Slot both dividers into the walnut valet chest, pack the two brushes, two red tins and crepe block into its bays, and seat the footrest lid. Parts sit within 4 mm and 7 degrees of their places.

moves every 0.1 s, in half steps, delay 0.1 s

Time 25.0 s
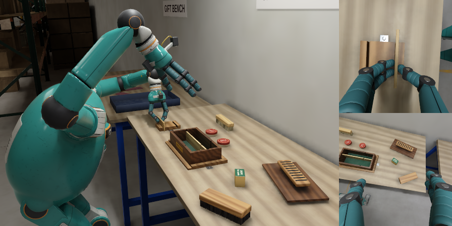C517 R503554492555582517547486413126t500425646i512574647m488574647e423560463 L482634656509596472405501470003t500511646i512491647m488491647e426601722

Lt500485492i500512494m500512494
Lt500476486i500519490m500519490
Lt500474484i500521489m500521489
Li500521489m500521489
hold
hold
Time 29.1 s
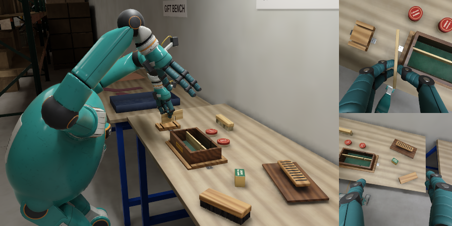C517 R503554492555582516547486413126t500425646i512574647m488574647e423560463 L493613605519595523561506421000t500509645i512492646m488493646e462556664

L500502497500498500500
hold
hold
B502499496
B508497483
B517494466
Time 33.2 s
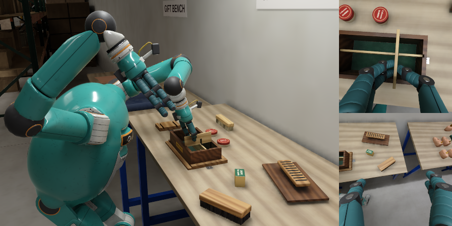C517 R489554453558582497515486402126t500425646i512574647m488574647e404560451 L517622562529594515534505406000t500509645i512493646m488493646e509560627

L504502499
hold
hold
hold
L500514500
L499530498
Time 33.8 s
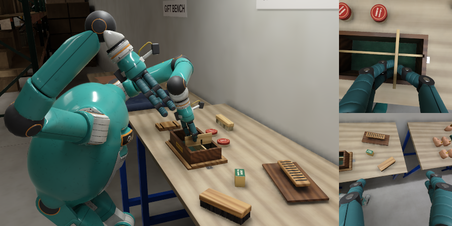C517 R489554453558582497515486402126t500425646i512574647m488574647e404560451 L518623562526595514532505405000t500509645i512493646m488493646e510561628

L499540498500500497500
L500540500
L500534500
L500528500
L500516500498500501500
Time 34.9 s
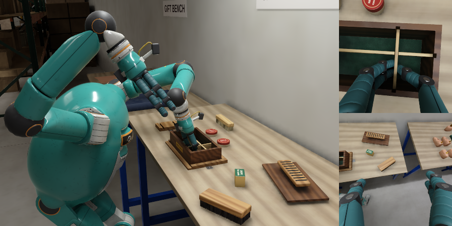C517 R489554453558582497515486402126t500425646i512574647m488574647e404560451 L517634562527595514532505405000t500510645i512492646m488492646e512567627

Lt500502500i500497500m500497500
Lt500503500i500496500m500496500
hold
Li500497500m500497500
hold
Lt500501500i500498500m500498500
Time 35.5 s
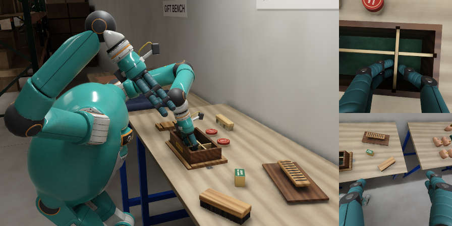C517 R489554453558582497515486402126t500425646i512574647m488574647e404560451 L517634562527595514532505405011t500515645i512486647m488486647e512567627

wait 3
L500474500t500509500i500491500m500491500
L502446503t500517500i500483500m500483500
L511426519500510500500t500517500i500483500m500482500
L519426541500522500500i500488500m500488500
L527444556500530500500
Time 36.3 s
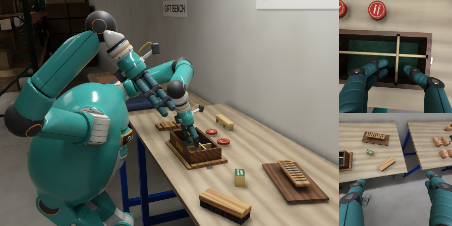C517 R489554453558582497515486402126t500425646i512574647m488574647e404560451 L519622565528595512527505404043t500531645i512471647m488470647e510560634

L534470566500534500500t500502500e495488587
L538490568500536500500
L538496568500536500500
L537500570500536500500
L536500568500536500500
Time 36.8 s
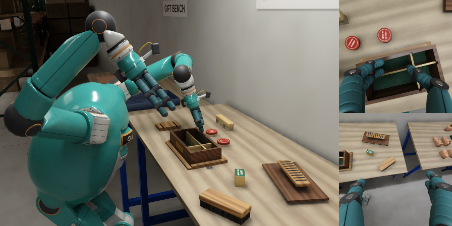C517 R489554453558582497516486402126t500425646i512574647m488574647e404560451 L528616582530595502495504400050t500534645i512467647m488467647e508561658

L536500568500536500500
L538500568500538500500
L538500568500538500500
L537500570500536500500
L536500568499536498500
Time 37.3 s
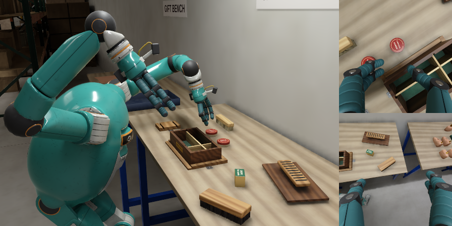C517 R489554453558582497516486402126t500425646i512574647m488574647e404560451 L538616601529595491461503408050t500534645i512467647m488467647e501567680

L537500567499538498500e461508559
L537500567500538500500e464508550
L538500568500538500500
L537500570500536500500
L538500568500536500500
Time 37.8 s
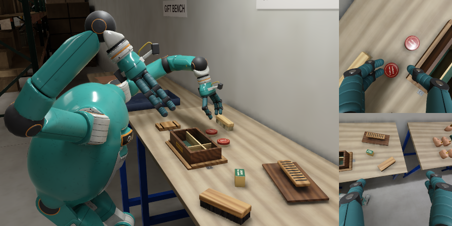C517 R489554453558582497515486402126t500425646i512574647m488574647e404560451 L548616619525595481433503426050t500534645i512467647m488467647e491571693

L537500567500538500500
L537500567500538500500
L537500567499538498500
L538502568499538498500
L536506565500536500500
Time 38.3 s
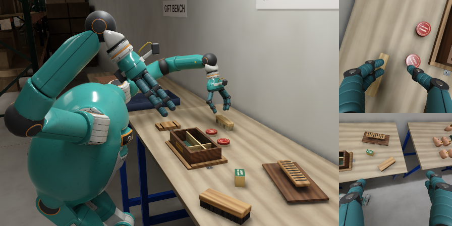C517 R489554453558582497515486402126t500425646i512574647m488574647e404560451 L558616638517594472412503453050t500534645i512467647m488467647e488574697

L532510556500532500500
L523520540502524499500
L514526527502514499500e500504500
L506518513
L502504503500502500500
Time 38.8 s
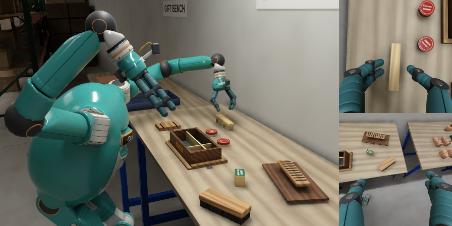C517 R489554453558582497515486402126t500425646i512574647m488574647e404560451 L564621650511595469404503473050t500534645i512467647m488467647e489576697

hold
hold
L500520500
L498542501
L500552503
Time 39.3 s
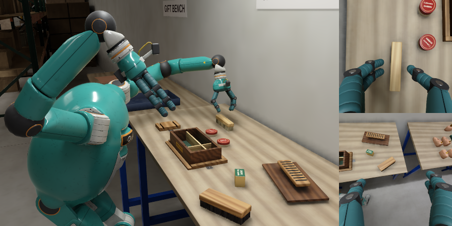C517 R489554453558582497515486402126t500425646i512574647m488574647e404560451 L564625650511595469403503474050t500534645i512467647m488467647e489578697

L500552503
L500544500
L500532500
L500516500
hold
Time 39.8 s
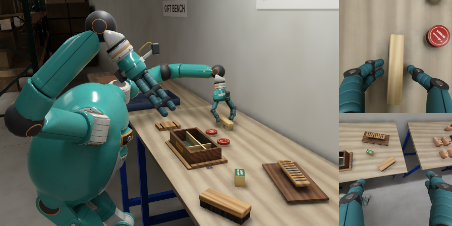C517 R489554453558582497515486402126t500425646i512574647m488574647e404560451 L564635650511595469403503474050t500534645i512467647m488467647e489582698

hold
Lt500496500i500504500m500504500
Lt500495500i500505500m500505500
Li500505500m500505500
Lt500495500i500505500m500505500
Lt500495500i500505500m500505500
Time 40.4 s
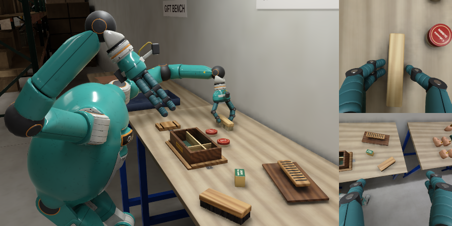C517 R489554453558582497515486402126t500425646i512574647m488574647e404560451 L563635650511595469403503474041t500529645i512472647m488472647e489582698

Lt500495500i500505500m500505500
Lt500495500i500505500m500505500
Lt500495500i500505500m500505500
Lt500499500i500501500m500501500
Lt500493498i500506498m500506498
Lt500486495i500511496m500511496
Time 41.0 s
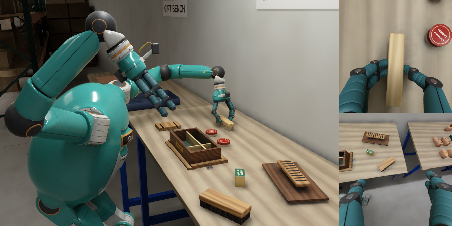C517 R489554453558582497515486402126t500425646i512574647m488574647e404560451 L564635650511595469403503474029t500524646i512477647m488478647e489582698

Lt500480492i500516494m500515494
Li500515495m500514495
L500496500m500515495
L500490500
L500476500
L500460500
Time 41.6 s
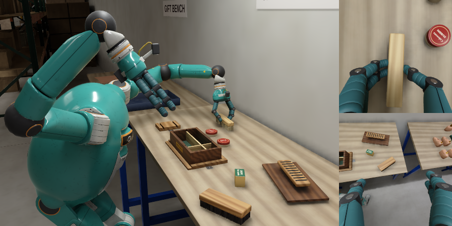C517 R489554453558582497515486402126t500425646i512574647m488574647e404560451 L563632650511595469403503474028t500523645i512478646m488479646e489581698

L499436498
L494416492
L480414472
L467426450e497466492
L457452432500498500500
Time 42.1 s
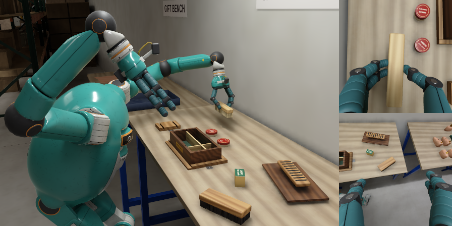C517 R489554453558582497515486402126t500425646i512574647m488574647e404560451 L560613644511594469404503474028t500523645i512478646m488479646e489574696

L449476421
L446494416500498500500
L445498414500498500500
L445500411
L445500411500498500500
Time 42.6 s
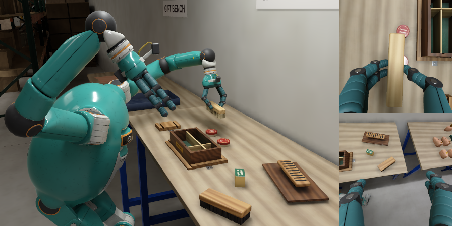C517 R489554453558582497515486402126t500425646i512574647m488574647e404560451 L546610621512595470404503472028t500523645i512478646m488479646e491571693

L446500413e520486473
L445500414e523482467
L445500414
L446504416500498500500
L451506420
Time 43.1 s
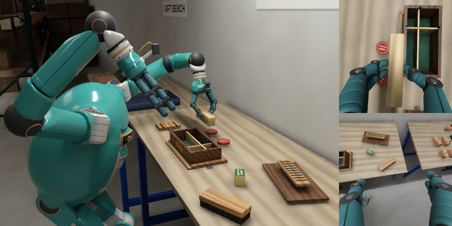C517 R489554453558582497515486402126t500425646i512574647m488574647e404560451 L530610595513595470405503470028t500523645i512478646m488479646e498568684

L456514431498498501500
L469526453
L484530474
L493522490
hold
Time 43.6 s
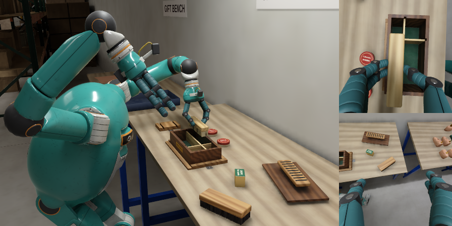C517 R489554453558582497515486402126t500425646i512574647m488574647e404560451 L524616586512595470405503470028t500523645i512478646m488479646e503569676

hold
hold
L504510499
L509520499
L506526498e502504499
L503526500
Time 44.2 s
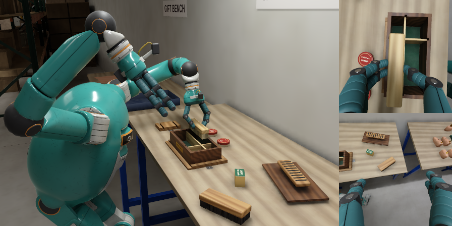C517 R489554453558582497515486402126t500425646i512574647m488574647e404560451 L525619586512594470405502470028t500523645i512478646m488479646e503570676

L500524500
L500520500
L500512500
hold
hold
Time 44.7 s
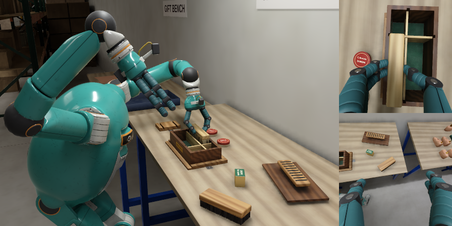C517 R489554453558582497515486402126t500425646i512574647m488574647e404560451 L525624586512594470405503470028t500523645i512478646m488479646e504572677

hold
Lt500490497i500508498m500507498
Lt500499500i500501500m500501500
L500500500t500502500i500499500m500499500
Lt500503500i500497500m500497500
Lt500503500i500496500m500496500
Lt500507500i500492500m500492500
Lt500508500i500492500m500491500
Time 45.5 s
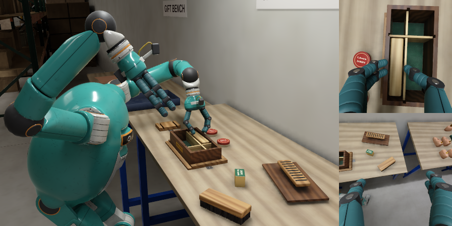C517 R489554453558582497515486402126t500425646i512574647m488574647e404560451 L525624586512594470405503470041t500530645i512472647m488472646e504572677

hold
Li500496500
Li500498500
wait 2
L500478490502496499500t500509500i500492500m500492500
L499460478503490500500t500510500i500490500m500490500
